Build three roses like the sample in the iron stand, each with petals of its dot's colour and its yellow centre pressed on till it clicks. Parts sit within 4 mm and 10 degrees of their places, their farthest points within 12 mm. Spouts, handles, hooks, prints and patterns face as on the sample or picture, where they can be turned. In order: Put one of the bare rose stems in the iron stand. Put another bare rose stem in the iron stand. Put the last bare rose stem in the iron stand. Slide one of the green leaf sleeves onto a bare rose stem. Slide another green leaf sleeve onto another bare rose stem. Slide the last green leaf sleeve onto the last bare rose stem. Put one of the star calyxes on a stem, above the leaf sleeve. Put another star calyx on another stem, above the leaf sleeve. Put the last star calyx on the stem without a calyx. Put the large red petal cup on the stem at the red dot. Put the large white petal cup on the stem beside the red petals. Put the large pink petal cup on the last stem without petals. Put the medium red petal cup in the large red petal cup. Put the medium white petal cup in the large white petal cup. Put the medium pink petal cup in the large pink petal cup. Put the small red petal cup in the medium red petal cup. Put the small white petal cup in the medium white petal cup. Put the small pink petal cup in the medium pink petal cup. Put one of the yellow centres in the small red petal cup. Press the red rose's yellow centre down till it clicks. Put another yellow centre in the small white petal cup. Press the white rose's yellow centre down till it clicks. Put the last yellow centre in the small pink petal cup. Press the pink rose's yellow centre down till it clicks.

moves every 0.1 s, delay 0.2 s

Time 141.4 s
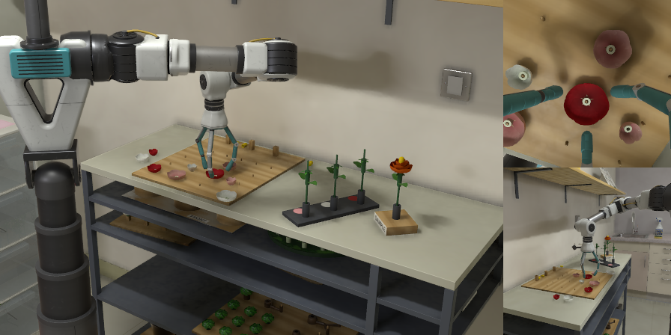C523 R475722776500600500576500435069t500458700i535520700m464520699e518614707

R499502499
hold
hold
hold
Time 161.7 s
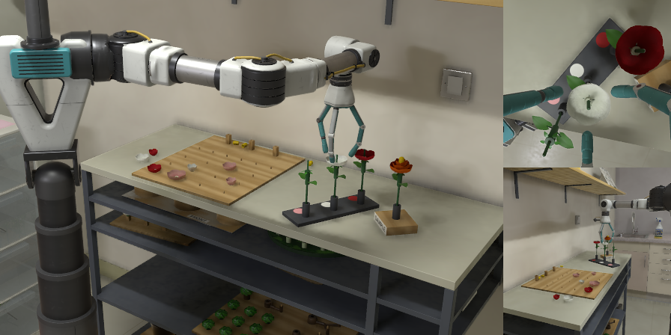C523 R562682720500600500563500422070t500459700i536521700m464521699e508611647

R439501528e500503500
R434506530e502506504
R433508531e504508507
R432509531e506507511
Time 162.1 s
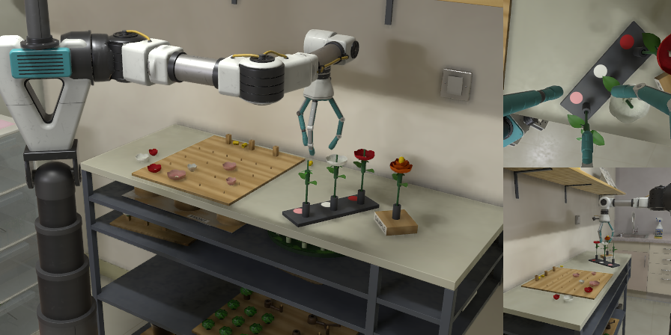C523 R544682728501600500563499422070t500459700i536521700m464521699e507610646

R432510531
R432512531
R433514531e513503525
R433516531e514504530
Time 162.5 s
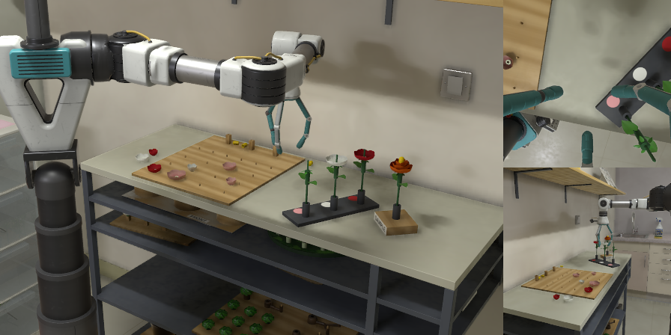C523 R522685738501600500563499422070t500459700i536521700m464521699e509611650

R434519530e515506534
R434520530e516504540
R435522529
R435523530
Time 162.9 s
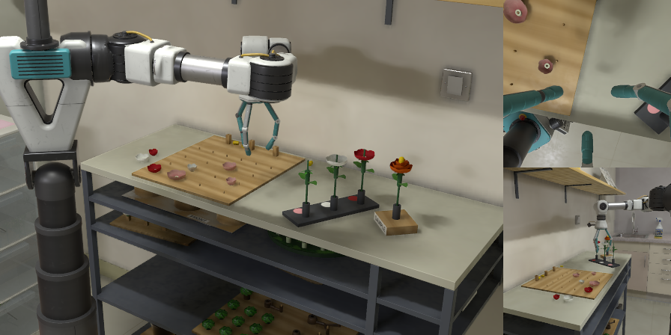C523 R500692748501600500563499422070t500459700i536521700m464521699e513612661

R436526529
R437528529
R437529528
R438529527
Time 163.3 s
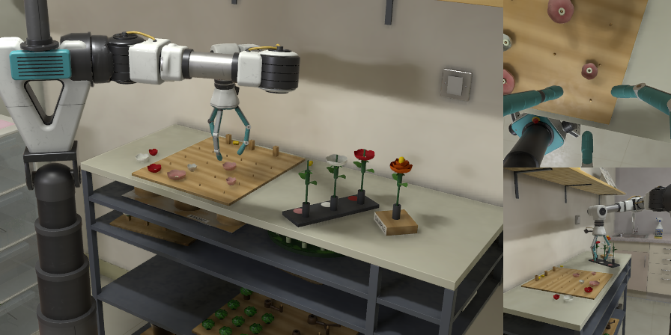C523 R479700758501600500563499422070t500459700i536521700m464521699e518612681

R438529527
R441528525
R447525523
R455521519e487503558
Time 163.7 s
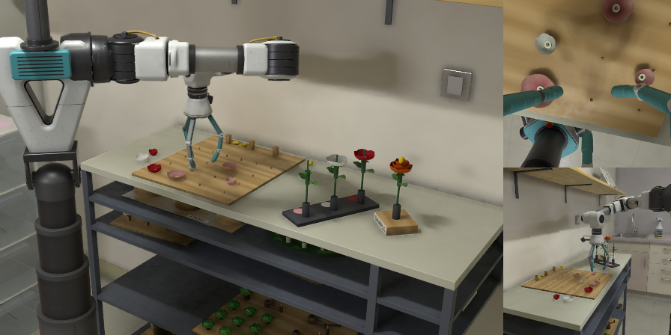C523 R459710767501600500563499422070t500459700i536521700m464521699e518612707

R467516514e489501542
R477510509e492499528
R487505504
hold
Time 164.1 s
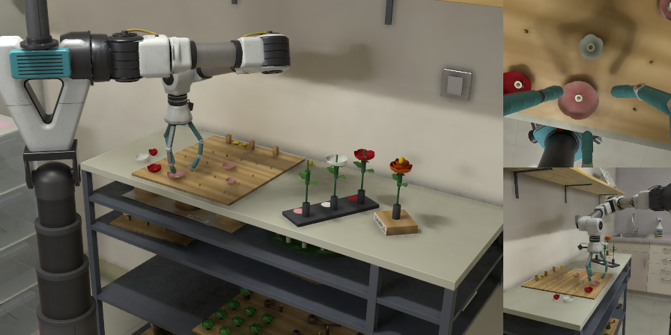C523 R446717773500600500563499422070t500459700i536521700m464521699e513613725

hold
hold
hold
hold
R499499498
